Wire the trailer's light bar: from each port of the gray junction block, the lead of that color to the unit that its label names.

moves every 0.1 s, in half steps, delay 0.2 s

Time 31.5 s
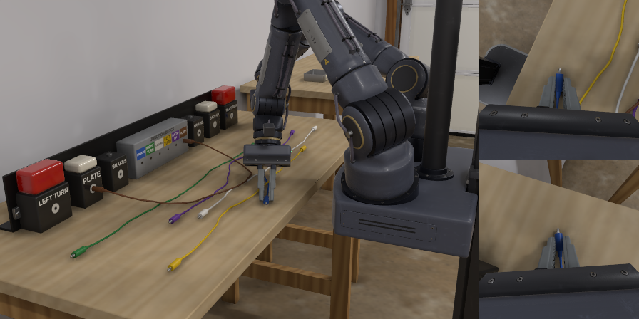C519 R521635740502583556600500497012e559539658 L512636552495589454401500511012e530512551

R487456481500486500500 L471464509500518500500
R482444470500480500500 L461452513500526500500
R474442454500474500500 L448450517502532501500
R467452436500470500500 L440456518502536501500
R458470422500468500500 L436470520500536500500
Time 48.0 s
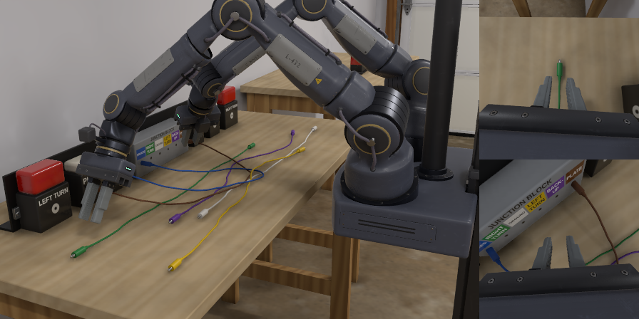C519 R466619622477584549592501540023e543523598 L422622500471583453415501553023e499524516

R556502548498538499500
R556502546498538499500
R556502546498540499500
R556502546498540499500
R556502546500540500500
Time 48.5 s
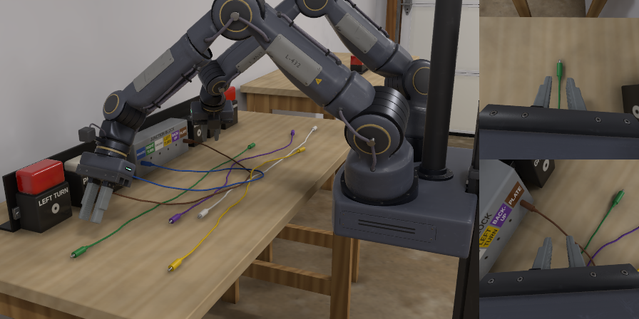C519 R480620634496585553600501506023e544522601 L422622500471583453415501553023e499524516

R554502544500538500500e502498534
R554502544498538499500e502500541
R554502544498538499500e504500535
R552502541498536499500e504502535
R548500535498532499500e505500541
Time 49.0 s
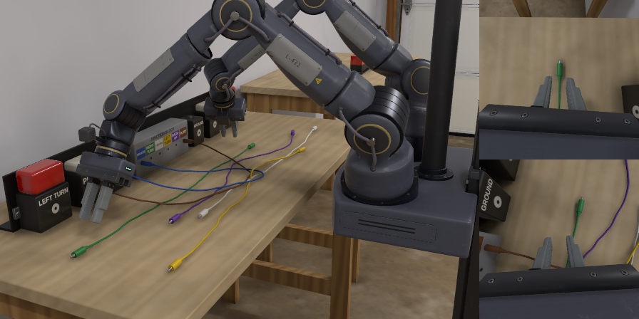C519 R492621644513585551597500475023e545521608 L422622500471583453415501553023e499524516

R537500527500524500500e504502532
R524500518500516500500
R510500507500508500500
R503498502
hold
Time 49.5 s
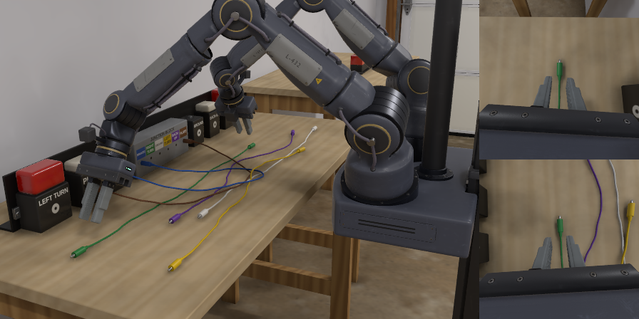C519 R502622651524585546589500454023e547521615 L422622500471583453415501553023e499524516

hold
R507508508 L499506494500498500500
R511518515 L495516486500496500500
R517532527 L487530478502492501500
R520542534 L483540473500490503500
R518544530 L486542475
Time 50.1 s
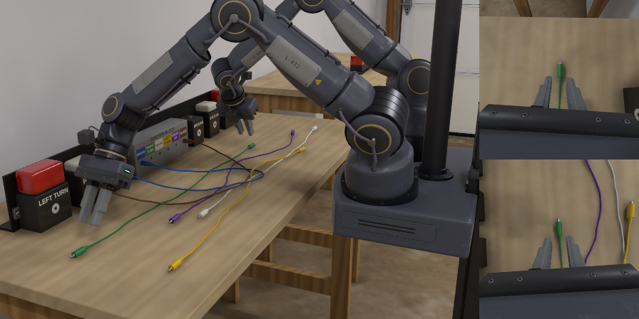C519 R503624653524585546589500454023e546522616 L421624498472583452414501551023e497527515

R512540521 L493538482
R509532511499500502500 L495530489
R507524508 L499522494500498500500
R505512504 L501512498
R502504501 L503502500500500500500
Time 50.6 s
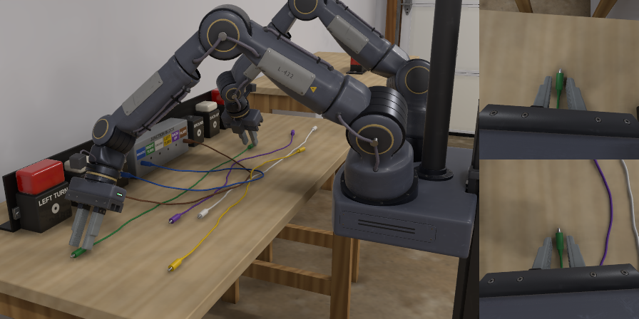C519 R506635659524586546588500453023e543526619 L418635493474583451412500547023e492534515

R502500501500500500477 L503498500500502500477
hold
hold
hold
hold
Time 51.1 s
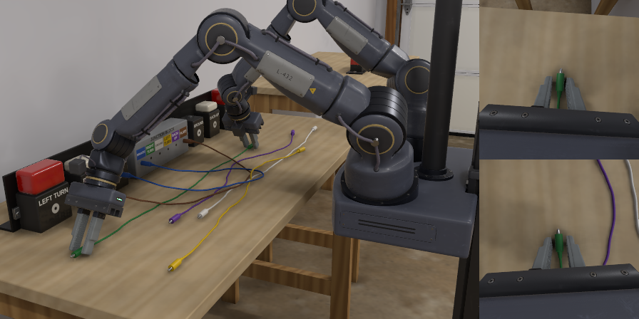C519 R506636659524586546588500453017e543527619 L418636493474583451412500547012e492534515

hold
R503500500
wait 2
R502490501500496500500 L501488506500504500500
R498478506500490500500 L500474510500510500500
R492460514500482500500 L499454522499518502500
R489448522500474500500 L502442534500528500500
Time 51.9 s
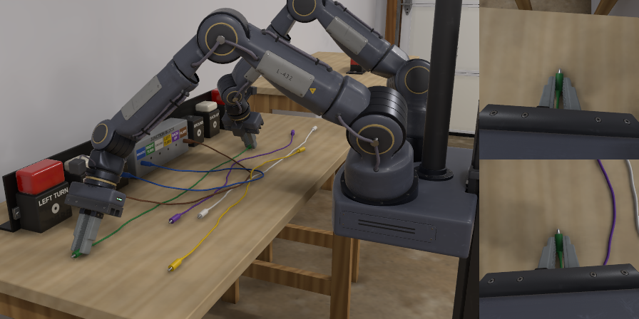C519 R506635660524586546589500455011e544525619 L417634493473583452413500549012e493533515

R487450528499468502500 L503446547500534500500e530456502
R488460533500466500500 L504458555500536500500
R487474535502464501500 L507474562500538500500
R488482533502464501500 L509484569500538500500
R489488532500464500500 L511492573500538500500
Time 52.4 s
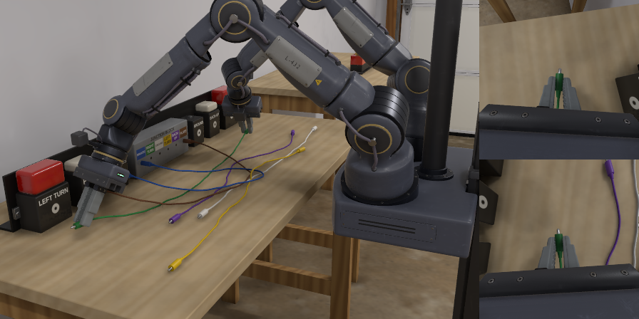C519 R502623667509586551599500483011e552518623 L418622506459583462432500573012e500522515

R487490535500464500500 L513494577502538501500
R489494539500462500500 L518496585502538501500
R491496540499464502500 L521496590500538500500
R494498542499464502500 L525496598500540500500
R494496545502464501500 L530498601500538500500
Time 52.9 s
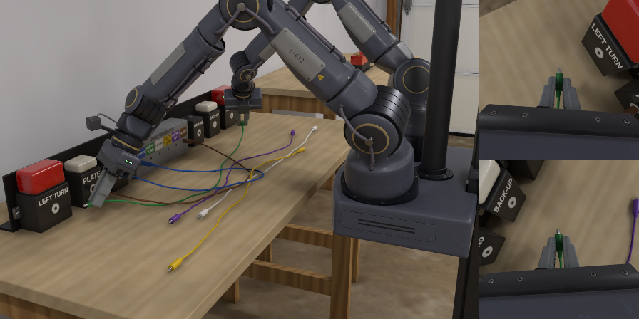C519 R498621676492586551599500516011e557516630 L421621527449583478461500592012e504518517

R499496549502464501500 L535498605500536500500
R501498550500464500500 L539498610500534500500
R505498551500464500500 L540498608500532500500
R507498555500462500500 L541500607501532498500e510500537
R510498557499462502500 L542498605501530498500e510502537
